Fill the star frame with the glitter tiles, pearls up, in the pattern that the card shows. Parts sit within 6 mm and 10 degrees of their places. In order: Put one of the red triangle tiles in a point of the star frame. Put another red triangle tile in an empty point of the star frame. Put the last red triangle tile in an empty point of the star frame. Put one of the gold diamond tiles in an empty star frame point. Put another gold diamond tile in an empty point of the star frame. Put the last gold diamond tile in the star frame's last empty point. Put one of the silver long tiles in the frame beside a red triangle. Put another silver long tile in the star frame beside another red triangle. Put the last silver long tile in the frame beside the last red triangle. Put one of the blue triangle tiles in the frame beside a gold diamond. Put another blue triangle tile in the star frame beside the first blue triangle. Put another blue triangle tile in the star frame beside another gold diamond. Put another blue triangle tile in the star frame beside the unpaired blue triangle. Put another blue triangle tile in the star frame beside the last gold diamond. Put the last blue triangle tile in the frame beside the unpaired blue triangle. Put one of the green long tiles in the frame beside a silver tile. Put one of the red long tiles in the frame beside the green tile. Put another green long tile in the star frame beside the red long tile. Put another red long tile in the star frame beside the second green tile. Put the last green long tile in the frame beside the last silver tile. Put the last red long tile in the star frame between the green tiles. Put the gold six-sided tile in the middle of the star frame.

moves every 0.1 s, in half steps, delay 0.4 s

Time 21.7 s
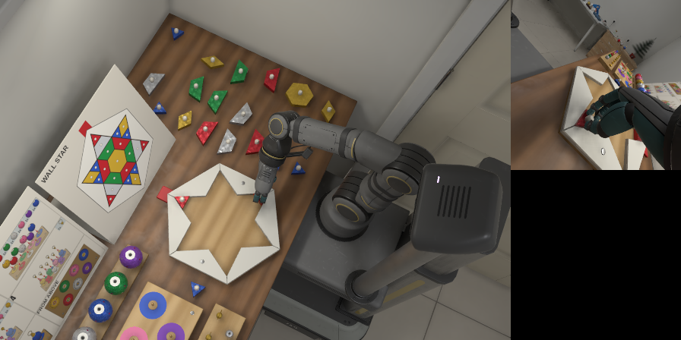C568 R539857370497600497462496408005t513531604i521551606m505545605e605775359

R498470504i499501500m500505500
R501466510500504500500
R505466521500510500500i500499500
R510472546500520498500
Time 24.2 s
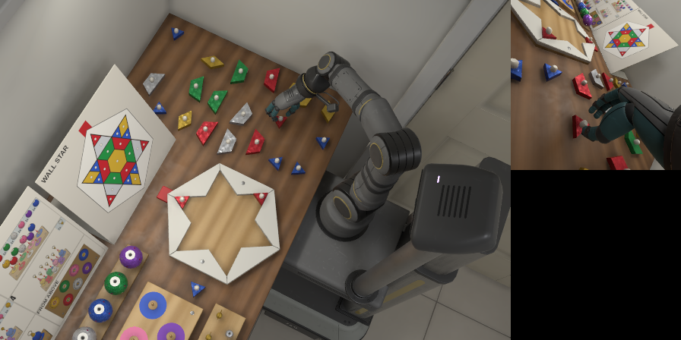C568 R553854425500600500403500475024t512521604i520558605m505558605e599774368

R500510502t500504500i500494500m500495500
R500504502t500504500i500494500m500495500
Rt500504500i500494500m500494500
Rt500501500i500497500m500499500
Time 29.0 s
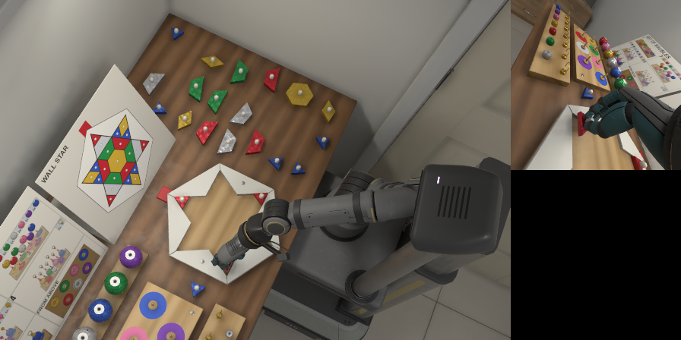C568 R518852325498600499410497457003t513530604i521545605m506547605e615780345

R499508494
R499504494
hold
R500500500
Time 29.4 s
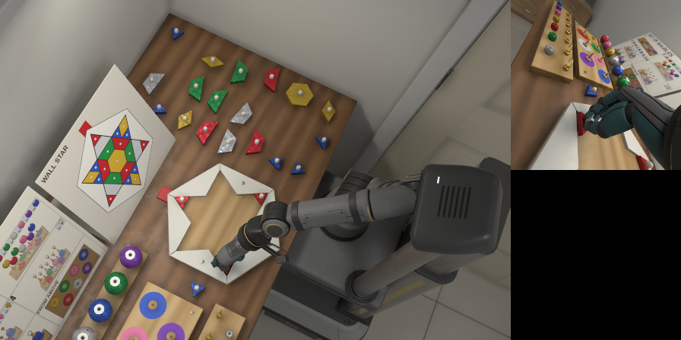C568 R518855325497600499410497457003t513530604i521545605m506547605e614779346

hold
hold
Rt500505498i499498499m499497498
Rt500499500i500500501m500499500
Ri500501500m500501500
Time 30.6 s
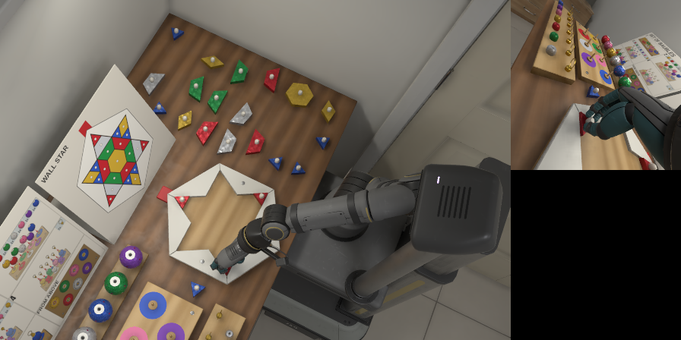C568 R518856324497600499410497457009t513527604i521548606m506550605e613778347

R499466512500502500500
R497466528500504500500
R495472558500510500500e512508487
R493480588500516500500e507506491
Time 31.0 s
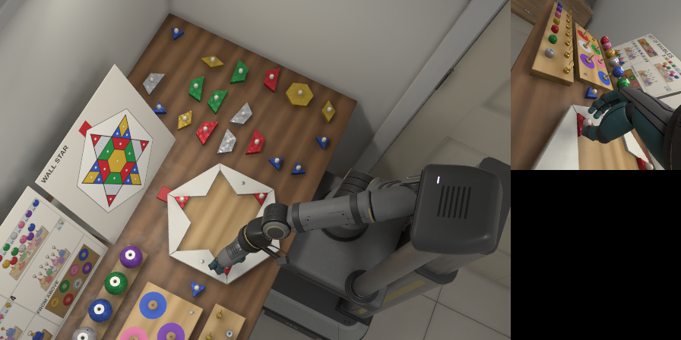C568 R518854324497600499410497457024t513521604i520557606m506557605e614779346

R493488620500522500500e499502494
R497492641500524498500e490498499
R501494653500528498500e482494502
R505496656500528498500e477492505
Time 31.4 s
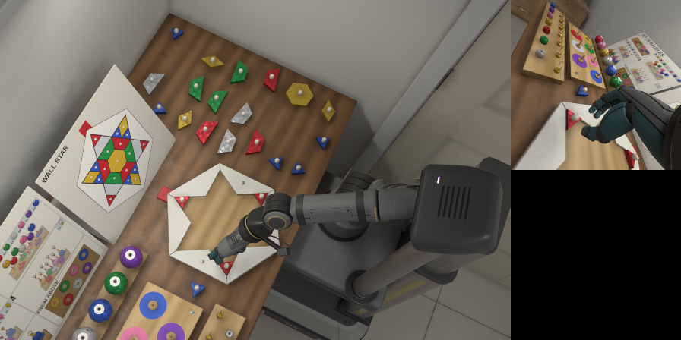C568 R518848330497600499408497461024t513521604i520558606m506558605e617780344

R513498651500530498500e475490507
R520500646502530498500e475492507
R531500639502530498500e479492507
R542502634502528498500e481494506
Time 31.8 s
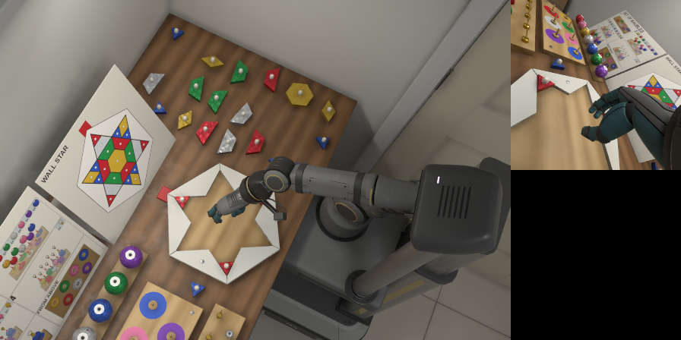C568 R517846355497600499403497476024t513521604i520558606m506558605e616780344

R555500626500528498500e486496502
R566502619500530498500e488498501
R577500610502530498500e493500495
R588500604502530498500e493500493
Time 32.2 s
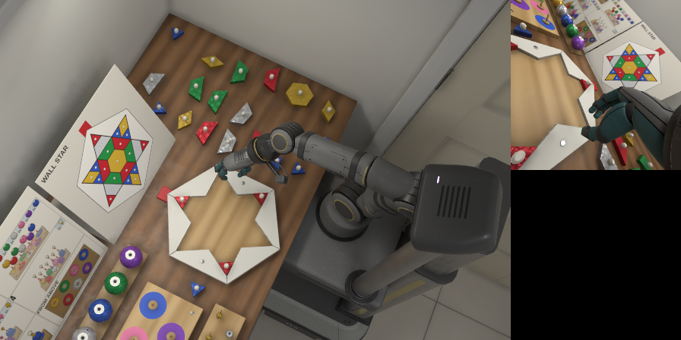C568 R521846382498600499400498494024t513521604i520558606m506558605e611779345

R599500595502528498500e493502489
R610502588500530498500
R621506584500530498500
R629510579500530498500
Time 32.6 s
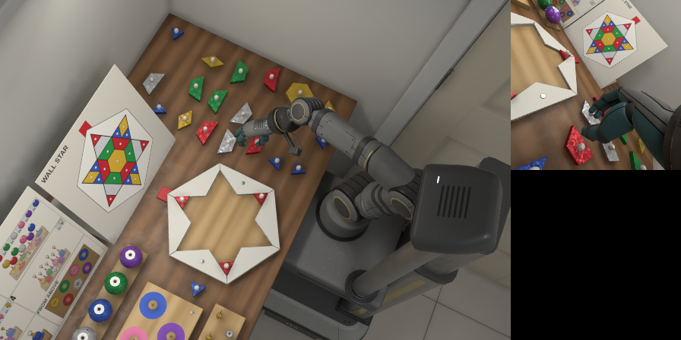C568 R531846401498600499401498510024t513521604i520558606m506558605e609778346

R634518571500528496500
R637524565500528496500
R626528556500524496500
R609528548500522496500
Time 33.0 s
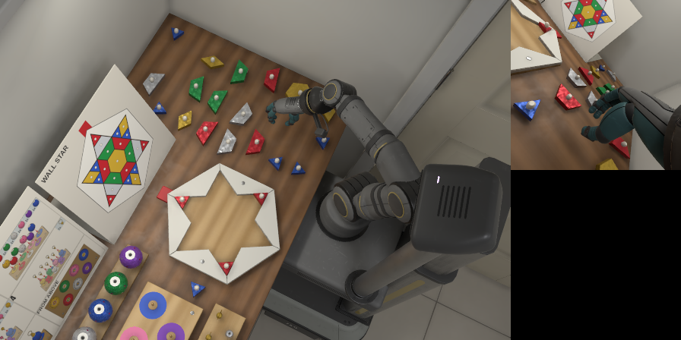C568 R554847419498600500405498530024t513521604i520558606m506558605e608778344

R576526534500516496500
R548520522500510498500
R523512511
hold
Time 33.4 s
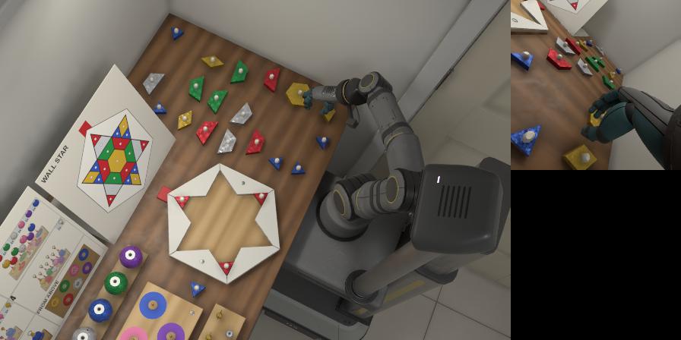C568 R578851430498600500411499546024t513521604i520558606m506558605e606777348

hold
hold
R498510502500500498500t500504500i500496500m500497500
R500520502t500506500i500494500m500495500
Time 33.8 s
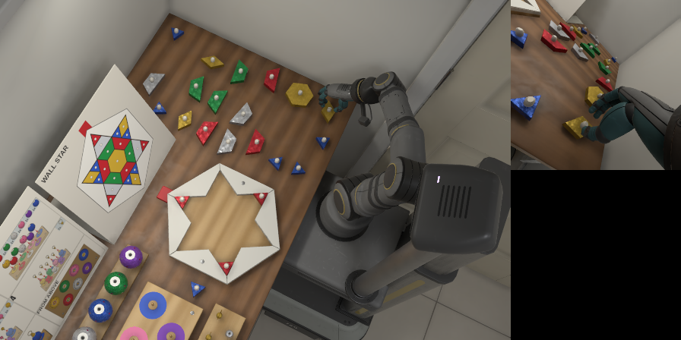C568 R587854434499600500414499551024t513521604i520558606m506558605e605776352

R500524502i500494500m500495500
R500520502500502498500t500505500i500494500m500494500
R498512502t500504500i500494500m500494500
Rt500504500i500494500m500494500
Rt500504500i500493500m500494500
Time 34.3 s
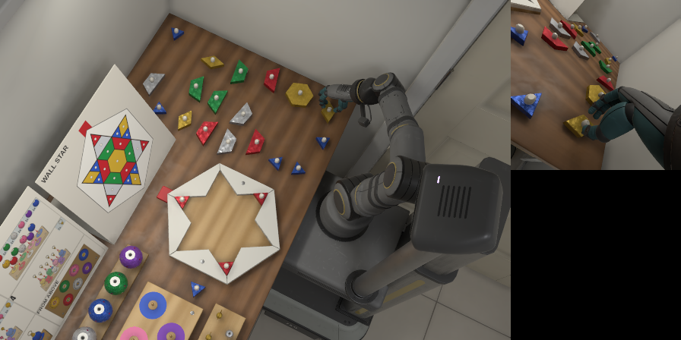C568 R587856434500600500414500551019t513524605i520555606m506555605e605776353

Rt500501499i500498499m500499499
Rt500506498i499497498m499498498
Rt501511496i499497497m499496497
Rt501512496i499495498
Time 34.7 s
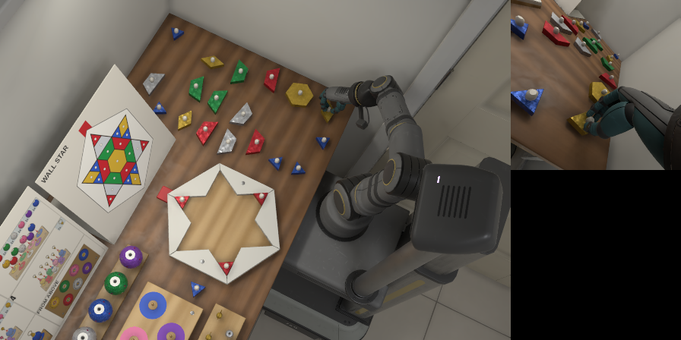C568 R587859434501600500414500551007t513528605i520548606m506549606e605775354

hold
Rm500495498
Rt501509497
Ri498495498
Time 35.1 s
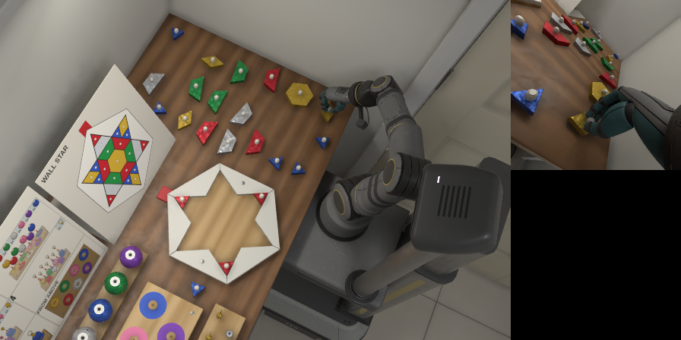C568 R587859434501600500414500551005t513529604i520547605m505547605e605775354

R500498500
R500490500
R498482500
R498468502
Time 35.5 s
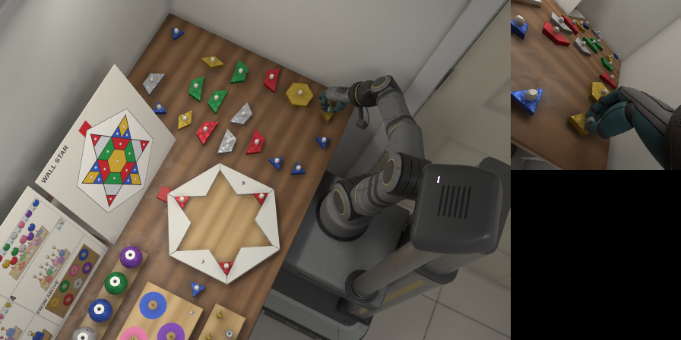C568 R587859434501600500414500551004t513530604i521546605m505547605e605775354

R498458502
R488452499498498500500
R472454497
R443464491500498502500e497504477
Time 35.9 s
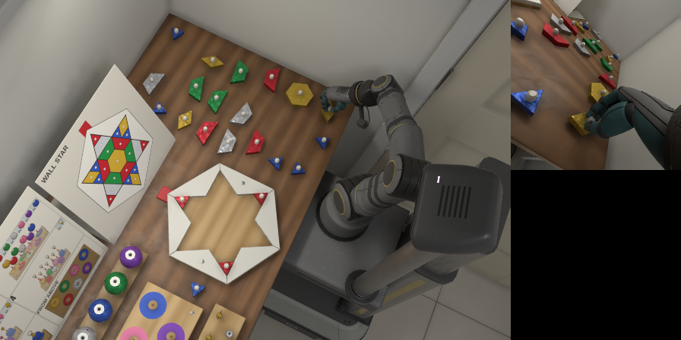C568 R587857434501600500414500552004t513530604i520547605m505547605e605776353

R411474483500496502500
R380484473500494502500
R362490463500492502500
R353494451500492502500
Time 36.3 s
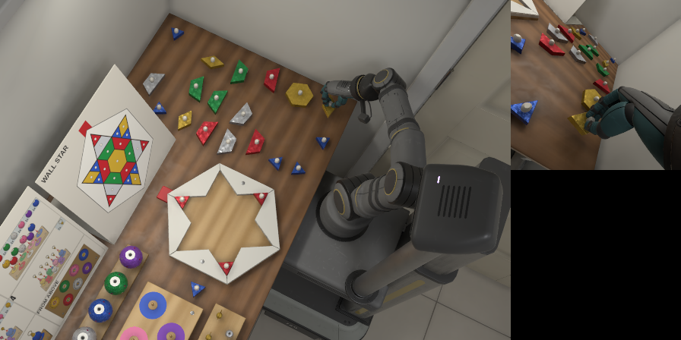C568 R585849434501600500414501551004t513530604i520547605m505547605e606776350

R354496440502492502500
R364496425502492502500
R374498414501492504500
R386500399500492504500e503510474
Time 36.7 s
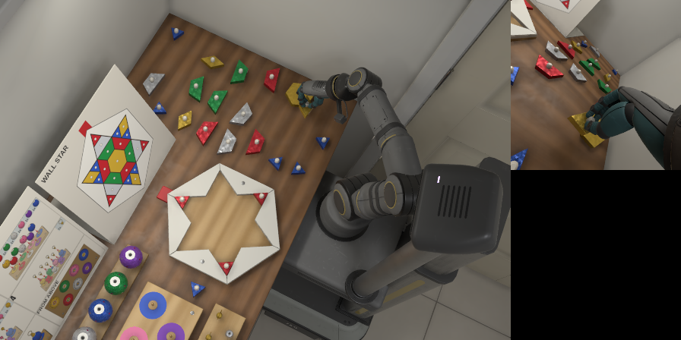C568 R565845429500600500412500548004t513530604i520547605m505547605e606777346

R395502386500492504500
R407504376500492504500e515512476
R418508369500492502500e522510487
R431510377498492502500e519506494
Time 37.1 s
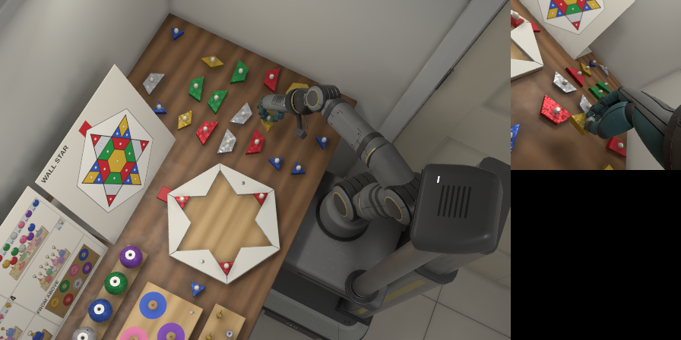C568 R540845416500600501410500544004t513530604i520547605m505547605e606778343

R443510392498494502500e512504498
R461508425498496504500e508500503
R476506453500496502500e505498507
R489504478
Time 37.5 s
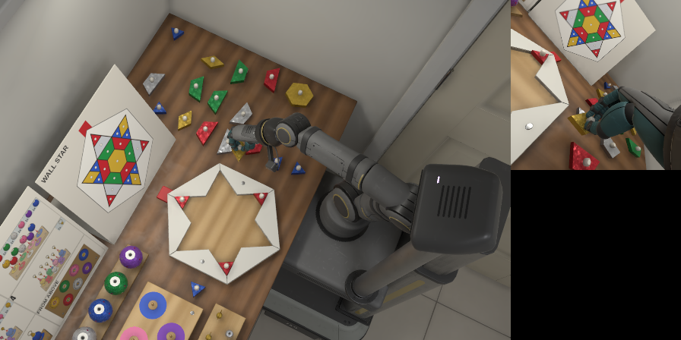C568 R524845397499600501408498540004t513530604i520547605m505547605e608780339

hold
hold
hold
R498510502504496500500
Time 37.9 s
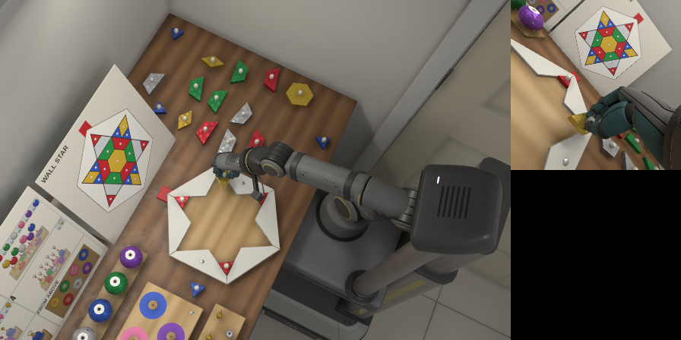C568 R515847378498600501407498537004t513530604i520547605m505547605e610781339

R496520503508492499500
R496528503
R498528504504496500500
R500526502
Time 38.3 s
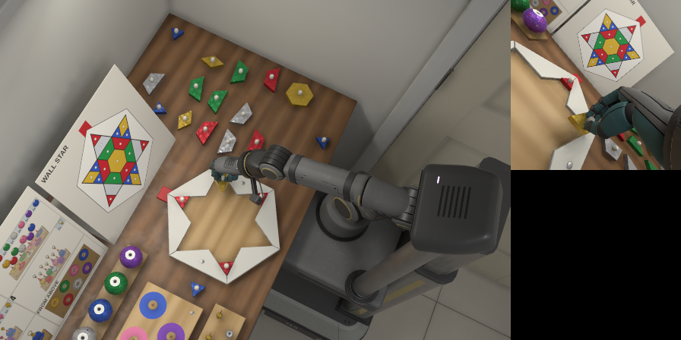C568 R514847377498600501407497536004t513530604i520547605m505547605e610781339

R500522500
R500518502
R500516504
R499512506
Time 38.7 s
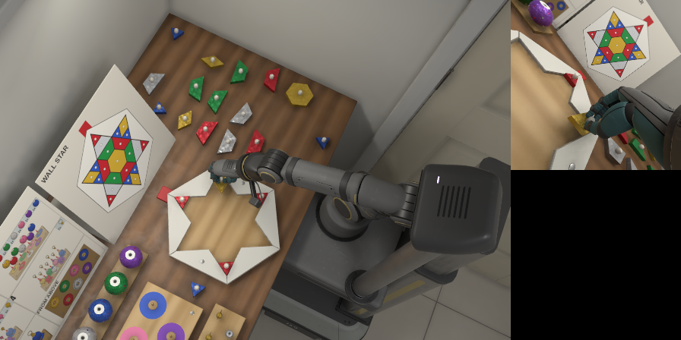C568 R514852377498600505406496533004t513530604i520547605m505547605e608780341

R499508508
R499504508
R499504508
hold
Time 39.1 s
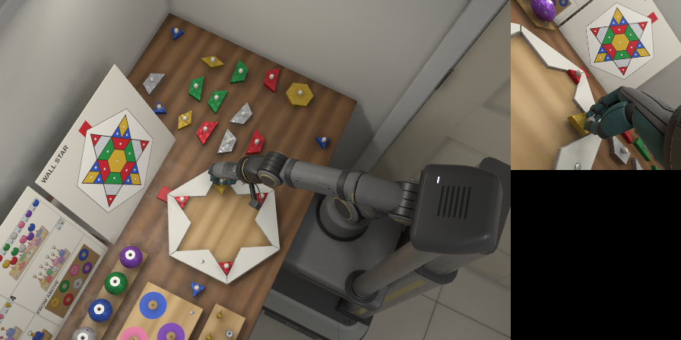C568 R514856377498600505405496532004t513530604i520547605m505547605e607779342

Rt500509497
hold
hold
Rt500505499i500497499m500498499
